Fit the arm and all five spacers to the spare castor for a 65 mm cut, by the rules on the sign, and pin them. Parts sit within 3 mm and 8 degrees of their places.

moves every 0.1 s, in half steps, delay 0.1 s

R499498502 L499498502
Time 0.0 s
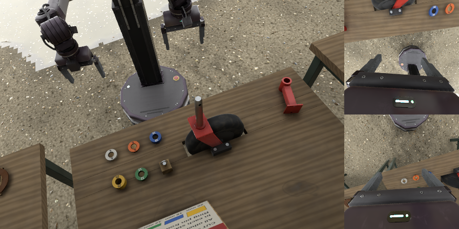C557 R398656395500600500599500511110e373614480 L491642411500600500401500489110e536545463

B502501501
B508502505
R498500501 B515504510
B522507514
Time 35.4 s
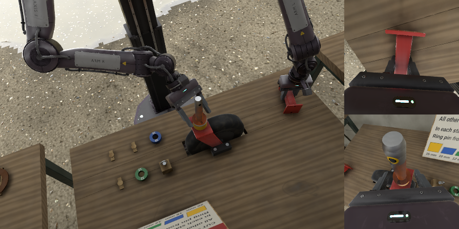C557 R500672351546568443422500438070e389607378 L595720399500600500400500501030e562592435

L494502500
hold
hold
R481496522 L496476501
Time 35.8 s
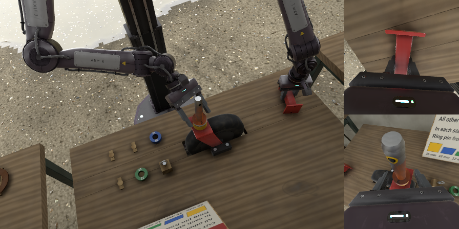C557 R500672351546568443422500438070e389607378 L595720399500600500400500501030e562592435

R463496544 L494450500
R445500554 L488424495499504498500
R430512552 L471414492500512500500
R420536534 L451408483500520500500e537430514
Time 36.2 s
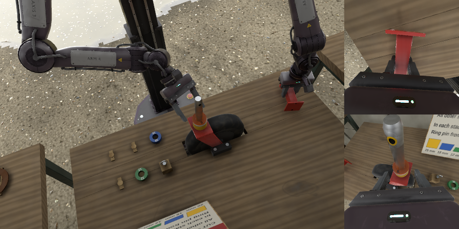C557 R493672359546569443422500437070e384606378 L594712398500600500400500502030e570582440

R418558513 L436410475500526500500e527436507
R421568500 L428416469500530500500e518448503
R422572496 L428422469500532500500e512456497
R422572498498500501500 L428422469500530500500e507460494
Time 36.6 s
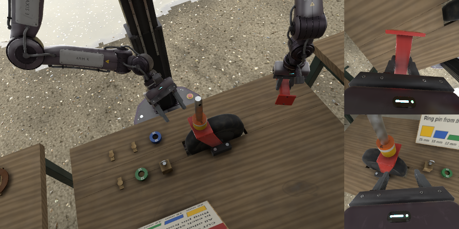C557 R474685363546568443422500438070e374604381 L580692392500600500403500524030e578566443

R421570500 L427422471500530500500e504462491
R421566500 L427422471498530501500e500464479
R425564499 L425424472500528500500
R439552497 L425422470500528500500
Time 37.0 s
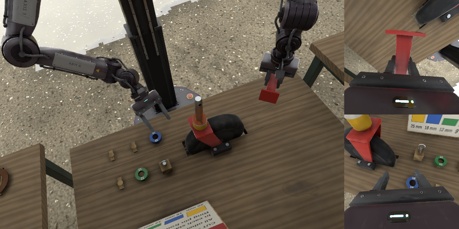C557 R457701362546568443422500438070e369604385 L564676386501600500411501546030e578557441

R455540496 L425424466501528502500
R477522498 L426426467501526502500
L424426468500524500500
L424426468500524500500e478466454
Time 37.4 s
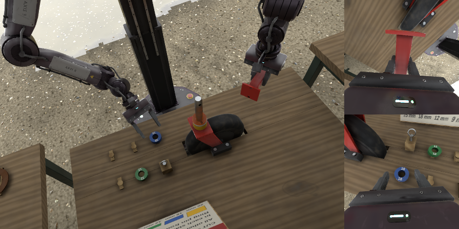C557 R449708362546568443422500437070e369605387 L548660379500600500422500563030e576551434

L424428468500524500500e473466452
L423428466498522501500e472472454
L422430469500522500500e467474451
L421432465500522500500e459470445
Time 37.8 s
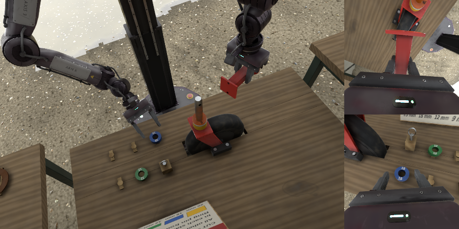C557 R449708362546568443422500438070e369605387 L534647373500600500433500574030e572546427

L417442464500522500500e450462442
L414450461498522501500e439454441
L411460459498522501500e433468440
L411474459500520500500e429486442
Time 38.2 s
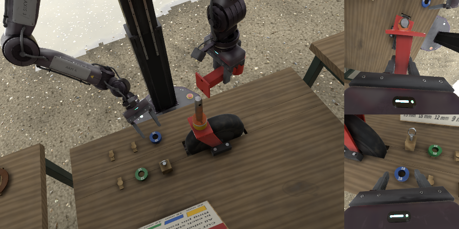C557 R449708362546568443422500438070e369604387 L513634363501600500449501586030e557537412

L412488457500520500500e425500443
L415504458499518502500e422508448
L420516461499516502500
L437522468500512500500
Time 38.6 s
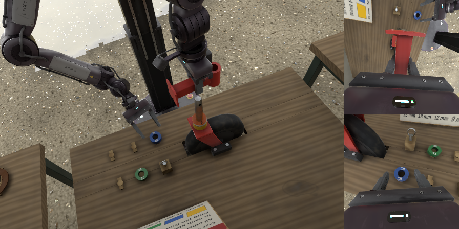C557 R449708362546568443422500438070e369605387 L493634353500600500462500592030e540538400

L453520476498508501500
L476510488498504501500
hold
hold
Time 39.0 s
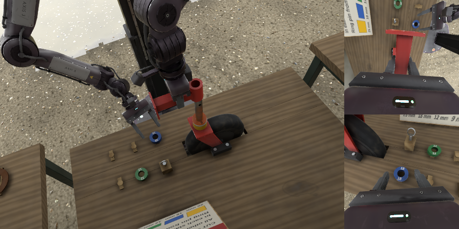C557 R449708361546568443422500438070e369605387 L484638348500600500467500594030e533541397

hold
hold
hold
L501492504
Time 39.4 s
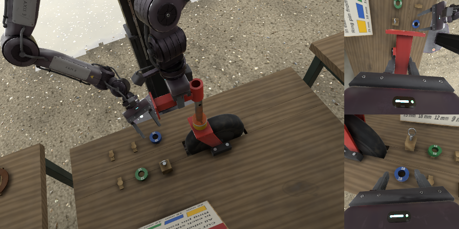C557 R449708362546568443422500438070e369605387 L485638348500600500467500594030e533541397

R501500502 L504492505
hold
L503494503
hold
